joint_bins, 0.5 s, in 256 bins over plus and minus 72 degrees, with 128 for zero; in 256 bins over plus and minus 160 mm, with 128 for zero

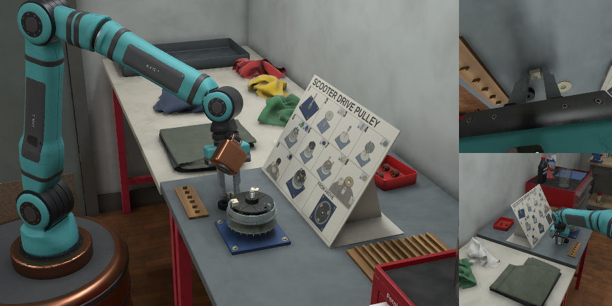R joints 14 5 108 -11 59 53, 687 -194 20, 10 -19 -98, 89 46 0, 26. Base. Camera 942 -1606 786, -16 89 -42, 98 17 -1

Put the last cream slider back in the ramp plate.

128 127 125 129 132 126 0 128 128 128
